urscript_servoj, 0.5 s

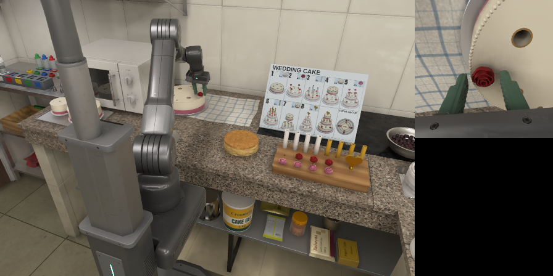R joints -17 57 54 -6 54 20, 764 134 92, 26 0 -96, 0 100 0, 41. Torso joints 484. Base. Camera -577 -417 743, 78 30 -54, 35 -94 -1
servoj([-0.3038, 0.9958, 0.9454, -0.0984, 0.9474, 0.3507])
rq_move(160)
set_torso([0.484])
set_base([0.000, 0.000, 0.0000])

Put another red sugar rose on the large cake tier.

servoj([-0.2997, 0.9624, 0.9361, -0.0942, 0.9897, 0.3407])
rq_move(157)
set_base([0.000, 0.000, 0.0001])
